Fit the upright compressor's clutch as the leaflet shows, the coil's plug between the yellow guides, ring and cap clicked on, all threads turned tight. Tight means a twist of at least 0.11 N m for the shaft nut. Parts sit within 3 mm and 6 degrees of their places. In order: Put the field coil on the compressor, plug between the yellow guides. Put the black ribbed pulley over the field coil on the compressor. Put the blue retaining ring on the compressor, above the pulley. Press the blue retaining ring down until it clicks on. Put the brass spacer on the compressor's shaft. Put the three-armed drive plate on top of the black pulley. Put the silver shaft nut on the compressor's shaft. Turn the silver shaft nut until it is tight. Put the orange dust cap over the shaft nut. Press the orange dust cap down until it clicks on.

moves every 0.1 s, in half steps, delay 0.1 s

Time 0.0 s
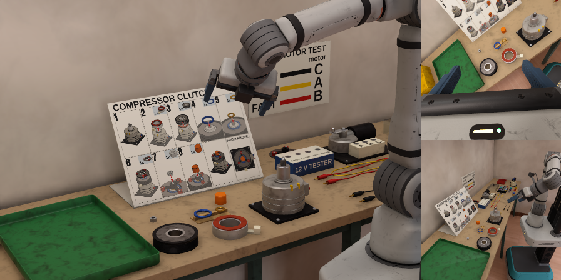C518 R509603610477569569596529503110e604552610

hold
B496500503
B486500510
B474499520
B466499530
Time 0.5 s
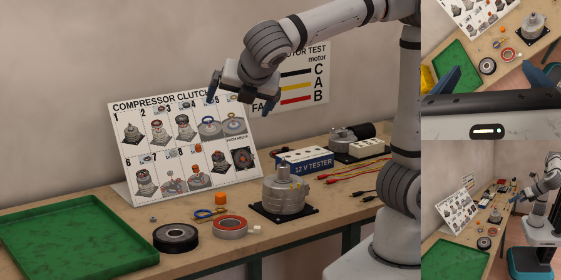C518 R513603606476569569596529504110e609552607

B464500533
B470500532
R500500500 B482499525
hold
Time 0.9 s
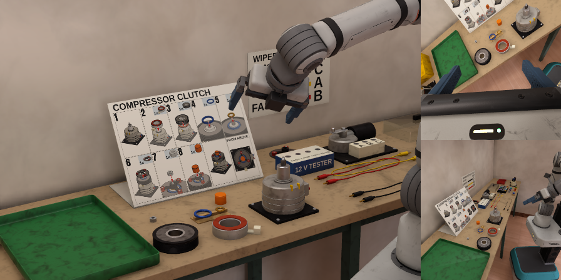C518 R523602591472568567595529510110e617552598

R495502503
hold
hold
hold
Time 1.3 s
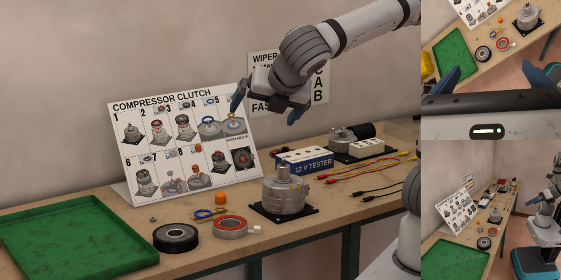C518 R522602590472568567595529510110e617552598

hold
hold
hold
R497506513503498503500 B500500500
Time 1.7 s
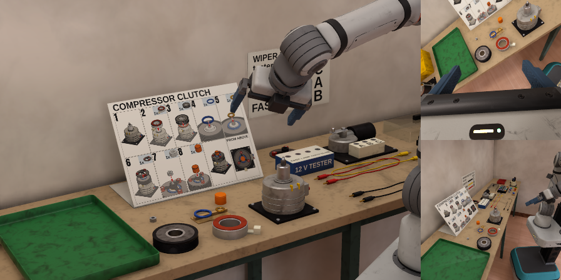C518 R522603590472568567595529511110e617552598

R493516528507494504500
R489530548513488506500
R485544565519484508500
R482560581523478506500
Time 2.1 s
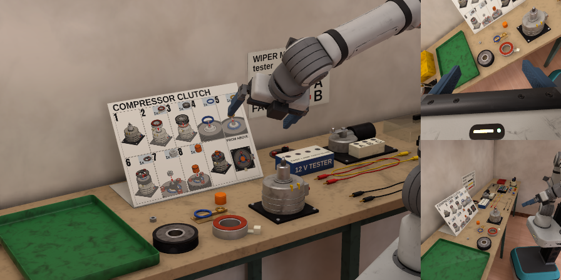C518 R520610602462559571592532522110e620552600

R481574586524474502500
R482584584524470496500
R485590578520470491500
R486598574516470484500
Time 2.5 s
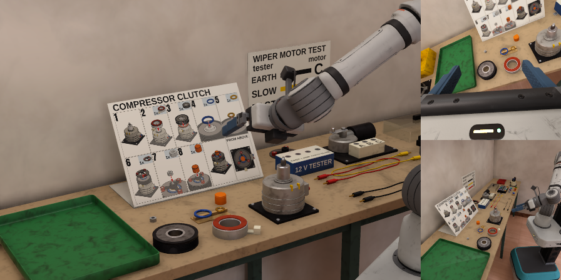C518 R516628618450550571586523545110e622552599

R487604569509472479500
R488608565504474477500
R490610562498474475500
R491614558493476471500
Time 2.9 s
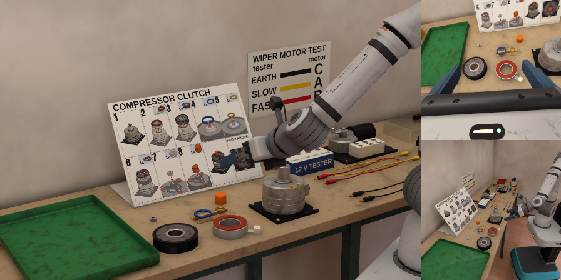C518 R514647630446556563580509560110e613552597

R494616555489478470500
R496608549486480473500
R500594541485484477500
R500570528487490484500
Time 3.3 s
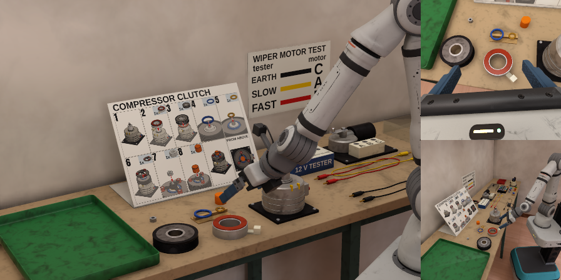C518 R513669640450571550571500570110e596553601

R499548517490494490500
R500524510
hold
R500502500500500500500
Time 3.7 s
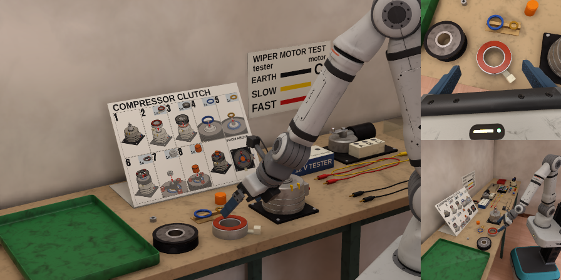C518 R513676643452575545569500572110e590555603

R500500500
hold
hold
R496510505
R494522511
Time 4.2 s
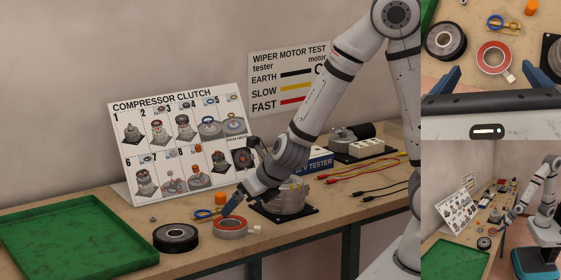C518 R513676643452575545569500572110e589555604

R489540519
R485550524
R482552524500498500500
R482544522
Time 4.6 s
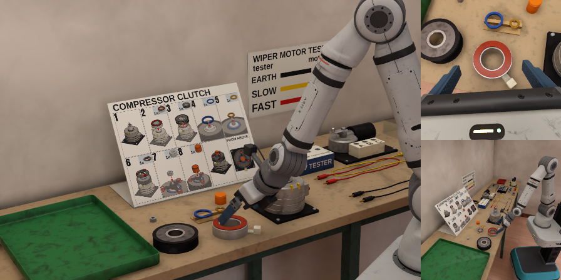C518 R510686648452576545569500573110e578560609

R485534518
R483528517
R484524516
R488520511
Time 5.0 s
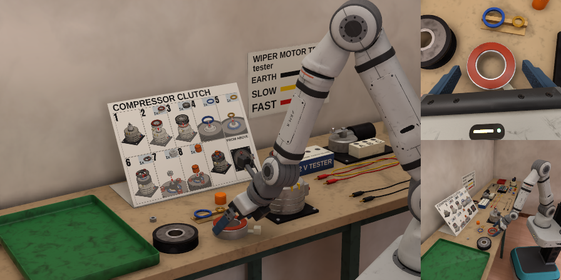C518 R507692651452576545568500573110e570564613

R495514506
R497508503
hold
hold
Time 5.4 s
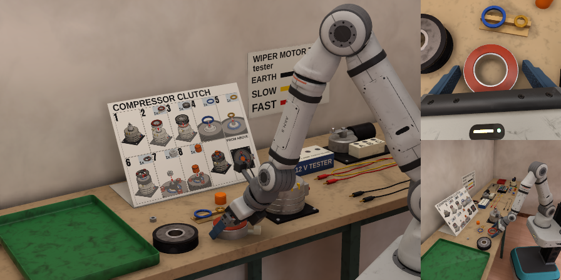C518 R505695652452576545568500573110e567565614

hold
R500500500500500500460
R500500500500500500460
R500500500500500500460
R500498500500500500460
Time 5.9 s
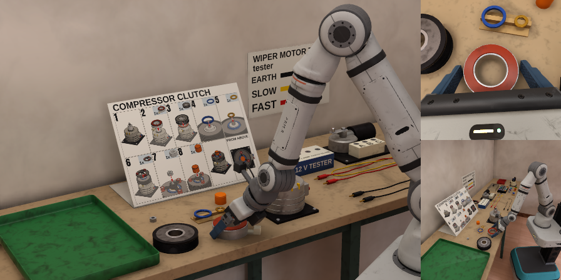C518 R505695652452576545568500573094e567565614

R500498500500500500460
R500498500500500500490
R500496500500500500490
R500490500500500500490
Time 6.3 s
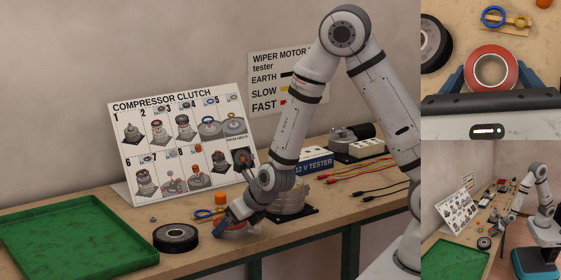C518 R505695652452576545568500573088e567565614

R503478503502502501500
R506460508503506503500
R513438516507512504500
R520414527512518507500
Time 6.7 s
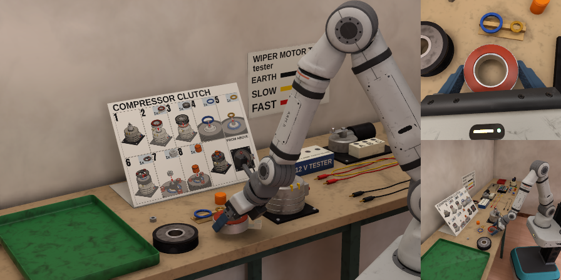C518 R507685655454573550573499569088e573562612

R532400537515526510500
R546394548515536510500
R556394557512544507500
R564398561509548505500
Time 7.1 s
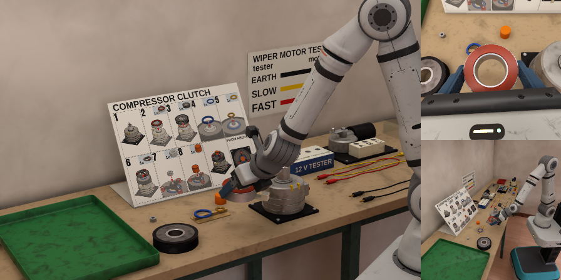C518 R517664665465565567588498547088e590555606

R573410566500552503500
R580424569493554502500
R580444566487554500500
R575466557484548497500
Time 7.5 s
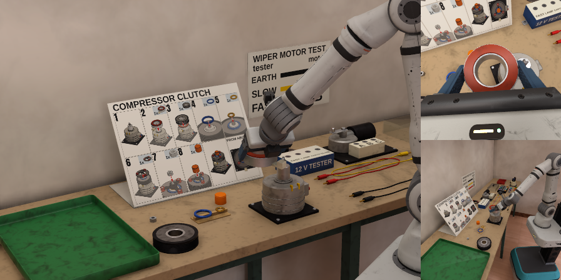C518 R533651678491570571599501511088e602553604

R560484544484538497500
R543496533487528500500
R526502519493516499500
R511504506
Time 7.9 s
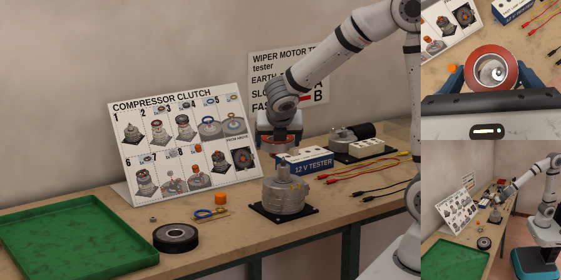C518 R541651684504576565600500495088e602553606

hold
hold
R500498500
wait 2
R503500500
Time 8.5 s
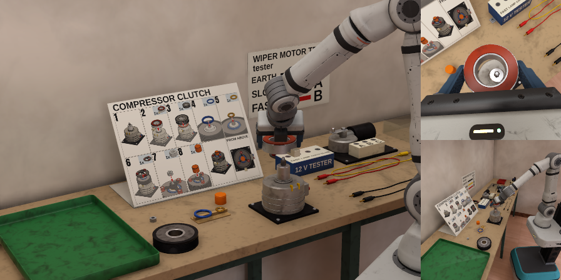C518 R541651684504575566600500495088e602553606

R508506499
R513516500
R513526500
R510538500
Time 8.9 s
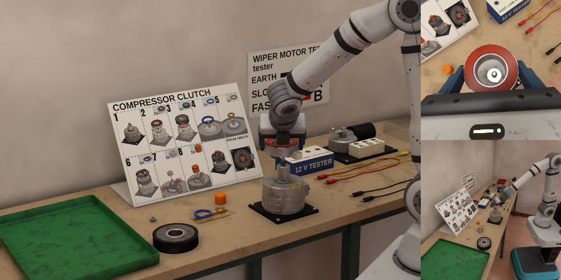C518 R543655684504575566600500495088e601553607

R506546499
R503550497
R501550498
R501546498
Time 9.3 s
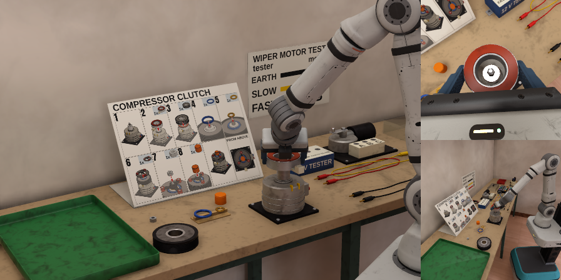C518 R543667685504575566600500495088e594555611

R501540498
R501532496
R500522497
R500512500
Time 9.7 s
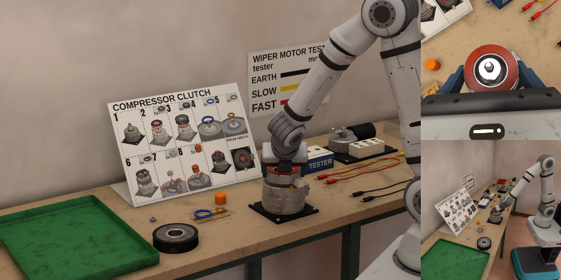C518 R543673684504576565600500495088e589557614

R500506500
R501504498
hold
hold
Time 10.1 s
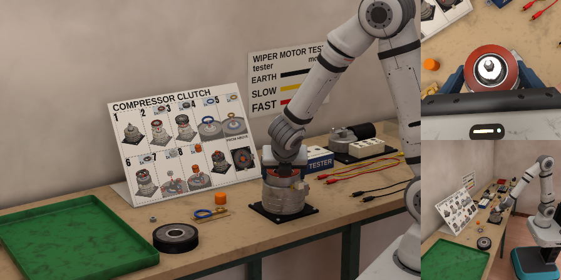C518 R543674684503575566600500495088e588557615

R503506500496500499522
R502504501
R500502500498500499500
hold
R500500500
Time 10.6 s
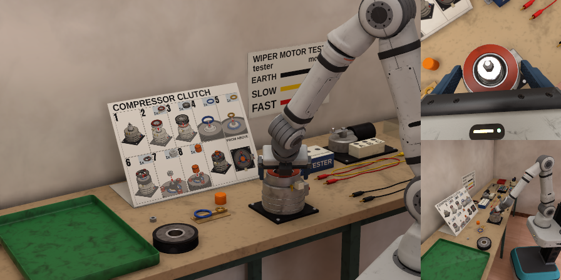C518 R543674684504575566600500495110e588557615

hold
hold
R501496498
R500490497
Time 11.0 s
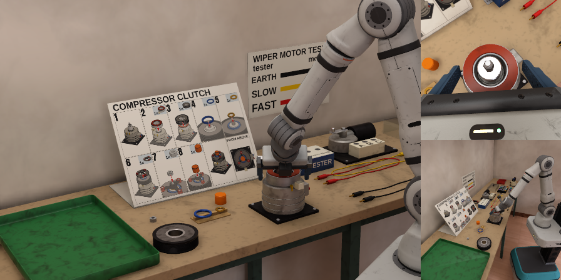C518 R543674684504576565600500495110e588557615

R499482492
R496468483499502502500
R490454471499504504500
R479448457498506512500
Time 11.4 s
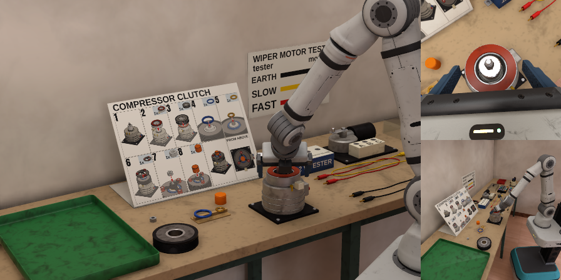C518 R543668681504576565600501493110e593555611

R463448441494510516500
R442456429491516521500
R420470418485520524500
R402486414480524525500
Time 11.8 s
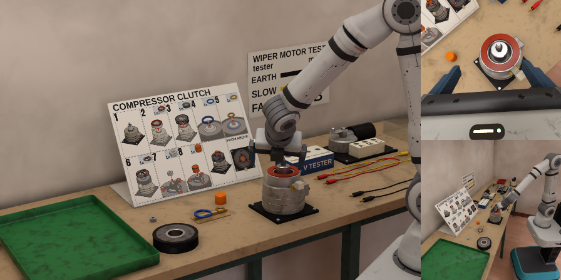C518 R531659667499580560597515483110e598553604

R393500416474528522500
R387512420471532520500
R384522424470534517500
R383530429469536516500
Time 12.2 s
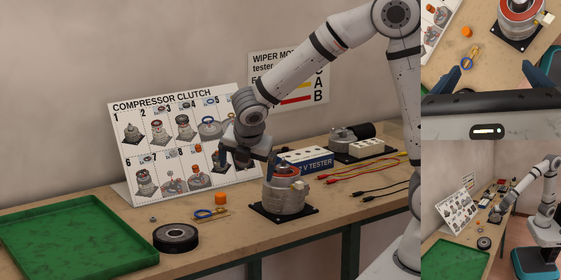C518 R512659652498588547590522462110e584557605

R380538434466538513500
R381546440464540512500
R380554447464540509500
R391562459465540508500
